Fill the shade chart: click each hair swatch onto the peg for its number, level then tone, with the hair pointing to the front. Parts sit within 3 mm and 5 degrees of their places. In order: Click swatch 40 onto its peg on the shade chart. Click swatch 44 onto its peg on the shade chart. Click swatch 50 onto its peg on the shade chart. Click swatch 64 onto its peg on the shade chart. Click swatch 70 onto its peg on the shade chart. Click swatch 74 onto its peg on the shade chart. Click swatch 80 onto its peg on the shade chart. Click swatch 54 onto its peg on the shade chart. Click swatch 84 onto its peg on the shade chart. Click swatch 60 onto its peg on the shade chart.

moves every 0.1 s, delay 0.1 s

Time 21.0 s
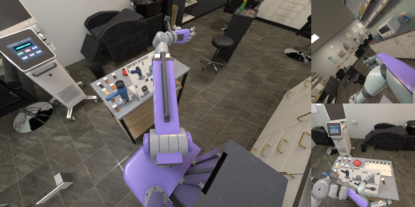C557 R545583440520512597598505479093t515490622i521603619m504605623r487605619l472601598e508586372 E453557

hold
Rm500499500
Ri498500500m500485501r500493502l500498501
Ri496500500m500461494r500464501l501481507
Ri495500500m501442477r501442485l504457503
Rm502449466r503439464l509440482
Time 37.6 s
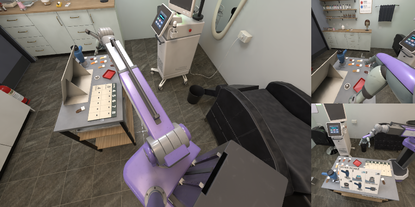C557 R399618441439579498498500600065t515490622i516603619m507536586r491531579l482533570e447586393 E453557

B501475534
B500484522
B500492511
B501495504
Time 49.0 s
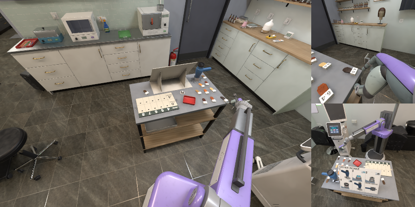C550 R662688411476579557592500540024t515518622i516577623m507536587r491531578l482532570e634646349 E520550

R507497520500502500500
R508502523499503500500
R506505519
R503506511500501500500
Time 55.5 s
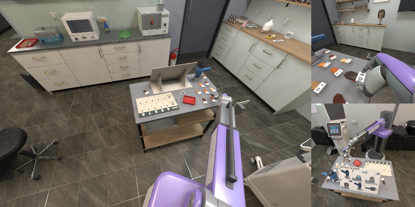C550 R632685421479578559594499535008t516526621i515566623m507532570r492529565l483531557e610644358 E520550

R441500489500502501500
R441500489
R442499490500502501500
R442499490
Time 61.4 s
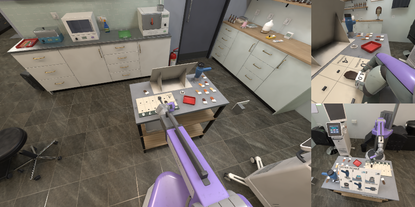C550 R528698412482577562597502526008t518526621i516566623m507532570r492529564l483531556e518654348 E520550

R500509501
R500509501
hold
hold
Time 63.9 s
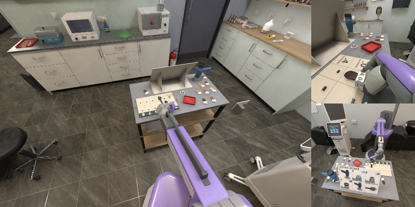C550 R529698411482577561597502526009t516525622i516567623m507532570r492529564l483531556e518653347 E520550

Rt500500499i500501500r499500500l501500500
Rt500500499i500501500r501500500l501500500
Rt500498500i500503500r501500500
Rt500497500i500505500m500500503r500500503l500499504
Rm500502510r499501507l500499507
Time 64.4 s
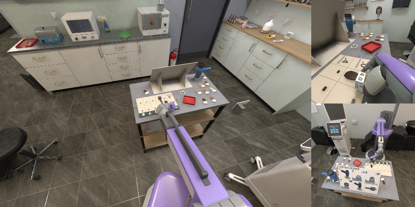C550 R529698411482577561597502526013t516523621i516569623m507532570r493529564l483531556e518653348 E520550

Rt499500501i499502500m500501508r499501505l500500506
Rm500501507r499500503l499501509
Rm499503508r499502505
Rt500501500r499502505
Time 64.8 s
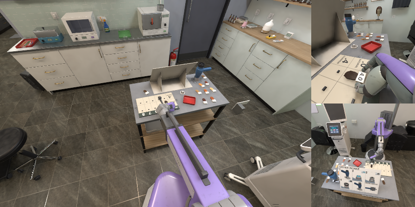C550 R529698411482577561597503526017t515521622i515573623m507533578r492529571l482531563e518653348 E520550

Rm499503506r500501503l501501504
Rm500501503r500501502
Rr500500502
R501492500l500501502
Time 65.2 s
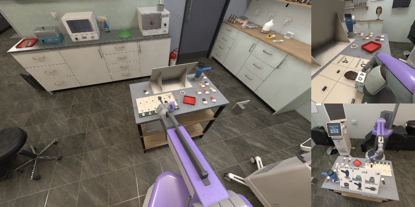C550 R529698411482577561597503526018t515522622i515573623m506536586r491531577l482531569e518653348 E520550

R501481500
R512474500500502500500
R528473501500503499500t500502500i500498500
R544479502499504499500t500499500i500501500
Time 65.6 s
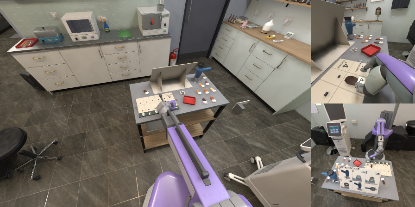C550 R531691412483577561597502525018t515522622i515573623m506536587r491531578l482532571e519649348 E520550

R552486502499504499500t500496500i500505500
R555493502499505499500t500495500
R555497501499505499500
R556499501499505499500
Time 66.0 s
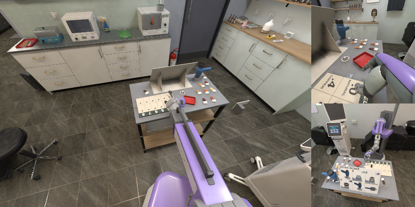C550 R551686413487578561598502519023t515519622i515577623m506536587r491531578l482532571e533643349 E520550

R556499501499505499500
R556500502499506499500
R555500502499506499500
R555500502499505499500
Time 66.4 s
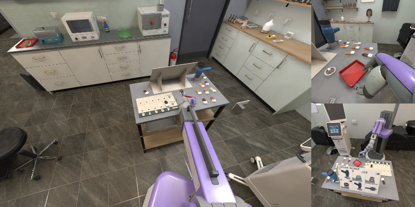C550 R574686413492580560599501512024t515518622i515577623m506536587r491531578l482532571e548643352 E520550

R555500501499505499500
R555500501500505499500
R552500501500505499500
R546501501499504499500
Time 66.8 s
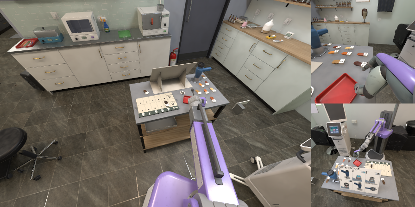C550 R595687414496580560600501506024t515518622i515577623m506536587r491531578l482532571e564643355 E520550

R539502501499503500500
R529503501500502500500
R520503500
R511503499
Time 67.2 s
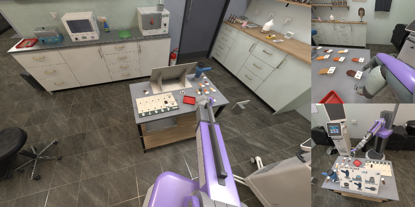C550 R609688415498581559600501503024t515518622i515577623m506536587r491531578l482532571e576644357 E520550

hold
hold
hold
hold
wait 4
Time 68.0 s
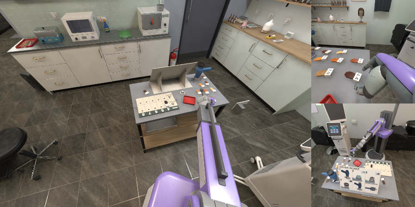C550 R611689415498581559600500502024t515518622i515577623m506536587r491531578l482532571e578645358 E520550

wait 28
R501500500
R504504505500501500500
R508509510500502500500
R510514513500503500500
R510516512500503500500t500503500i500497500
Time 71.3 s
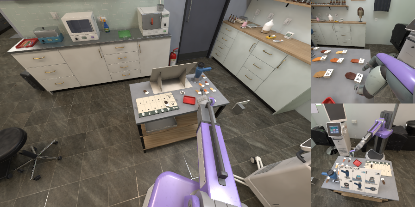C550 R613691418499581559600500501024t515518622i515577623m506536587r491531578l482532571e579647360 E520550

R507516508
R504515503500502500500
R501512500
R500509499
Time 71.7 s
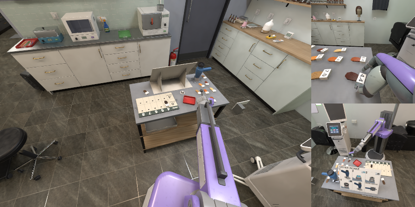C550 R615698421501581559600500498020t515521622i515574623m506536587r491531578l482532571e581652365 E520550

hold
hold
hold
Rt500501500i500492500
Rt500505500i501489499
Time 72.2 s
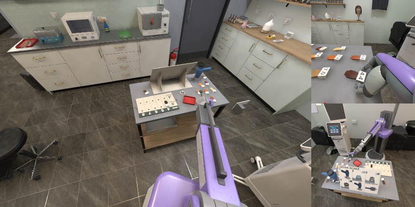C550 R615700421501581559600500497020t515521622i515574623m506536587r491531578l482532571e581655365 E520550

Rt500508500
Ri500497500
Rt501515496i502485497m500499498r500499498l501500499
Rt503529488i505468489m500498496r500499496l502499496
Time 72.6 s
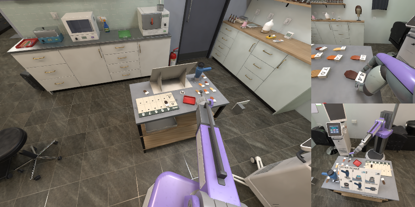C550 R615700421501581559600500497013t515524623i515568623m506536587r491531578l482532571e581655365 E520550

Rt505539480i509456480m500498496
Rm500498496r500499496l502499496
Rt505540479i507457479m500498496r500499496l502499496
Rt506540480m500499496r500499496l501499496
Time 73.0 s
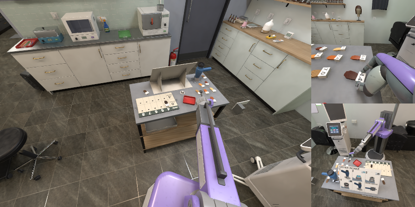C550 R615700421501581559600500497009t515526622i515566623m506534582r492530574l483531566e581655365 E520550

Rm500499496r500499496l501499496
Rm501499496r500499496l501500497
R500493499m501499496r500499496l501500497
R500483499500499500500m500499496r500499496
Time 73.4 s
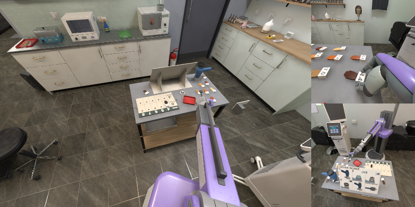C550 R615700421501581559600500497009t515526622i516566623m507532577r492529570l484530561e581655365 E520550

R491473500500498500500m500499496r500499496l500501498
R476467502500497500500
R460469505501496500500m500500497r500500497l500501499
R449478506501495500500
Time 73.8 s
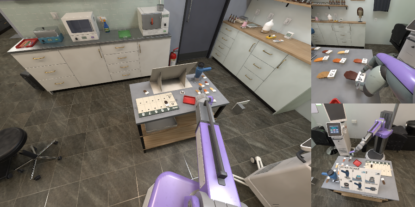C550 R609689422500581559600500500008t515526622i516566623m507531573r492528567l483531558e578647365 E520550

R445488507501494500500
R443494507500494500500m500501498r500501497
R443497507500494500500
R443498507500494501500
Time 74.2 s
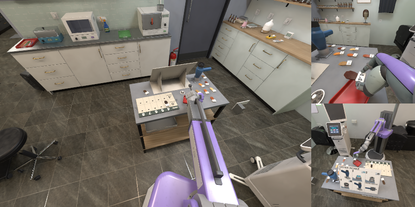C550 R587685425496581559600500508009t515526622i516566623m507532570r492528565l483531557e562642365 E520550

R442499507501494501500
R442499507501494501500
R442499507501494500500
R443499507500494500500
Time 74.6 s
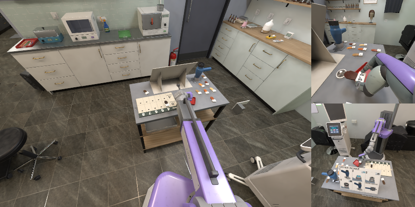C550 R564685428491580559599500515009t515526622i516566623m507533570r492529564l483531557e545642366 E520550

R443500507500494501500
R443501507500494501500
R444503506500494501500
R446506506501495501500
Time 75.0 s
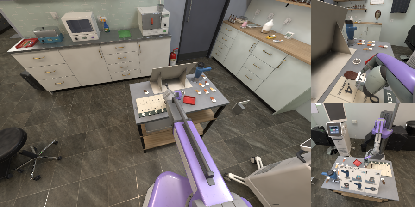C550 R541686431487580558597500523009t515526622i516566623m507533570r492529564l483531557e528643368 E520550

R453511506501495501500
R465517504500496500500
R479519502500497500500
R491516500
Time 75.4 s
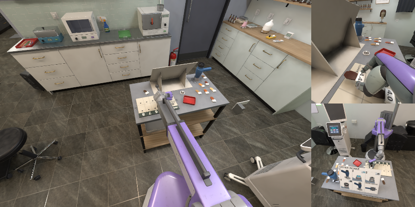C550 R524691433483580558596500528009t515526622i516566623m507533570r492529564l483531557e514647370 E520550

R498511499
R501505499
hold
hold
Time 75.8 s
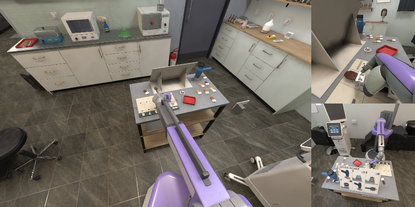C550 R523695434483580558596500529009t515526622i516566623m507533570r492529564l483531557e512651370 E520550

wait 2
R501500499500500501500
R501501499501500502500
R501502499
R500503499t507540479
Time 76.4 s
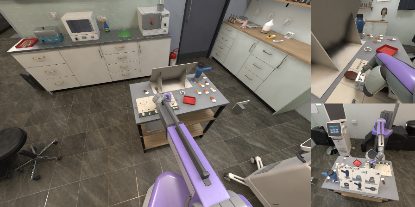C550 R523696434481579558596501529009t515526622i516566623m507533570r492529564l483531557e513652370 E520550

R500503499
R500504499
hold
hold
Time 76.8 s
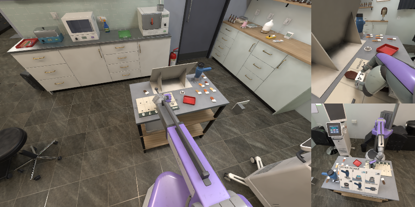C550 R522697434481579559596501529008t518526622i516566623m507533570r492529564l483531557e513653370 E520550

Rt502538481i508457480
hold
hold
R501499499
R500497498500500500500
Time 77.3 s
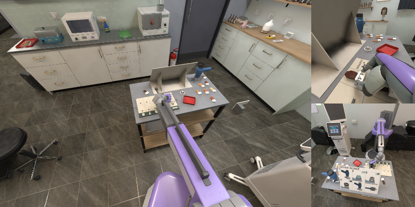C550 R522697434481579559596501529008t519527621i515566623m507533570r492529564l483531557e513653370 E520550

R500498497504498500500
R500499497508497500500i509456479
R501499497507497500500
R501500498
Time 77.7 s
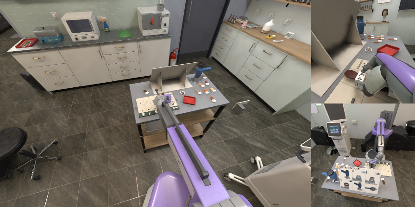C550 R522696433480575563595499531008t518526622i515566623m507533570r492529564l483531557e513654367 E520550

R501501499
R501502499
R501504499
R501505499
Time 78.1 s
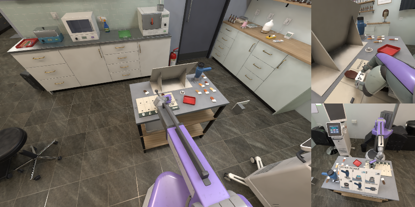C550 R522696433479574564595499532008t518526622i515566623m507533570r492529564l483531557e514655366 E520550

Rt501538481
hold
hold
R501497499
R502491499t499538481i508455479
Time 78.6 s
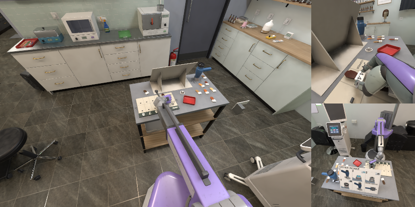C550 R522697433479574564595498532008t519526622i515566623m507533570r492529564l483531557e514656366 E520550

R508488496500500500500
R515489491501499500500
R519494488501498499500t505536482i508454478
R519497488t508535483
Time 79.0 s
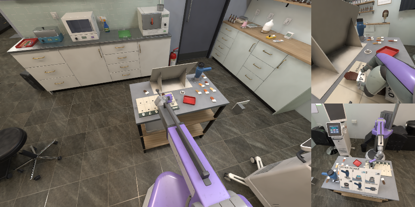C550 R525693431479574564594498533008t511528621i516568623m507533570r492529564l483531557e517653364 E520550

R515499491t509534484i507456480
R511499493t510535483
R507499496t510537482i508455478
hold
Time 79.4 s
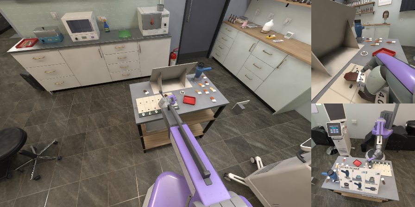C550 R531693428479574564594497534008t511527621i516567623m507533570r492529564l483531557e522652360 E520550

hold
hold
hold
hold
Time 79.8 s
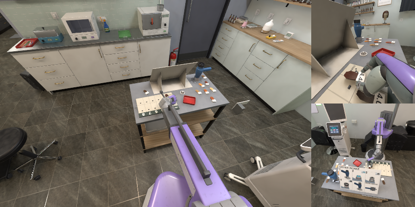C550 R532693428479574564594497534008t515526621i515566623m507533570r492529564l483531557e522652360 E520550

hold
R493499504498501500500
R486499508497502500500
R482499511496503500500
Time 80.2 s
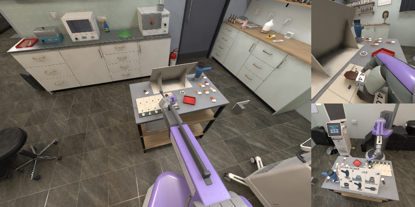C550 R531693428479575563594498534008t515526621i515566623m507533570r492529564l483531557e521652360 E520550

R483500510496504501500
R485501509496504501500
R489503507497503501500
R493504504498502500500
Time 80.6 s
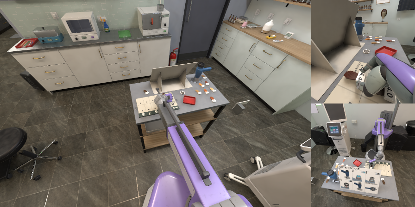C550 R524694432482578560596500529008t515526621i515566623m507533570r492529564l483531557e514651367 E520550

R497505501499501500500
hold
R501501499
R501501499
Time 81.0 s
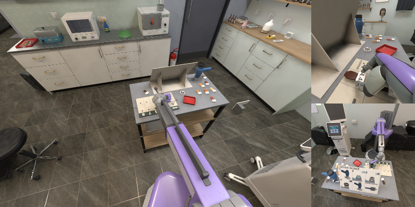C550 R522696433483579559596501527008t515526621i515566623m507533570r492529564l483531557e512652370 E520550

R501503499
R501503499
R500504499
hold
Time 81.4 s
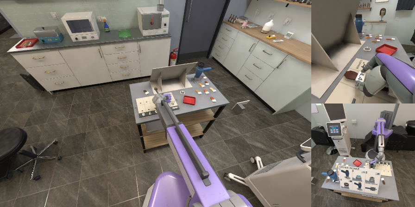C550 R522696434483579559596500527008t516526621i515566623m507533570r492529564l483531557e512653370 E520550

hold
R500500500i508456479
R500497500
R501497499500499501500
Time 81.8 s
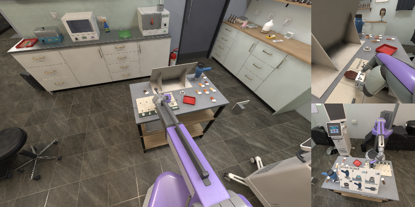C550 R522696434483579559596500527008t517526621i516566623m507533570r492529564l483531557e512653370 E520550

R501498498501499501500
hold
R501499499501500500500
R501501499
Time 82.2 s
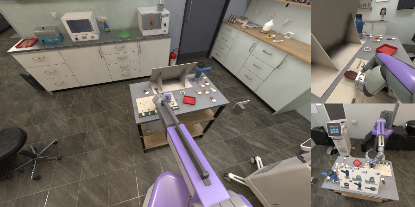C550 R522696433482578559596501528008t516526621i516566623m507533570r492529564l483531557e512652369 E520550

R501502499
R500503499
R500504499
hold
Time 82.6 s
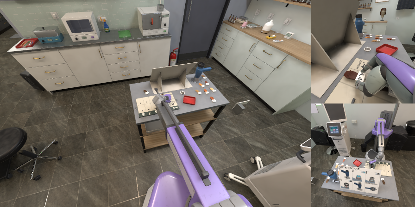C550 R522696433482578560596501528008t517526621i516566623m507533570r492529564l483531557e512653369 E520550

hold
R501497499
R502491498
R506488494500499500500
